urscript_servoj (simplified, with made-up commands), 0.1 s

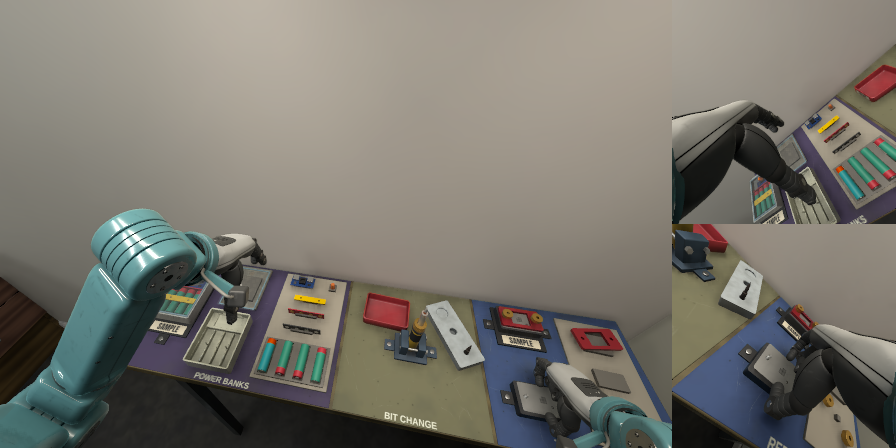R joints -16 16 12 123 20 -67 -1, 357 -329 817, 0 0 -100, 100 -1 0, 26, tips 16 19 106, 16 75 107, 7 44 67. L joints 21 28 -16 144 20 -113 35, 386 214 1002, -1 0 -100, -100 0 1, 96, tips 15 12 123, 21 -106 124, 4 -106 125. Torso joints 350. Base. Camera 135 15 1411, 72 13 -69, 18 -98 0
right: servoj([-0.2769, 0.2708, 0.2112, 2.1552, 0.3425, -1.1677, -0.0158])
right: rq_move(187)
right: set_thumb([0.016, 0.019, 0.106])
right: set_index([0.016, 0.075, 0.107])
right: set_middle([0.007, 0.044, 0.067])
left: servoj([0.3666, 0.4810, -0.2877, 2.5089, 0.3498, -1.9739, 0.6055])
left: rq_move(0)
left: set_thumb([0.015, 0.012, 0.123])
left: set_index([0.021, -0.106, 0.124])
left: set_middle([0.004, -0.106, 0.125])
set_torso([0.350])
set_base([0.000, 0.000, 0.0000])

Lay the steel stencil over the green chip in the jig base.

right: servoj([-0.2767, 0.2706, 0.2114, 2.1566, 0.3417, -1.1691, -0.0151])
right: rq_move(189)
set_base([0.000, 0.000, -0.0001])
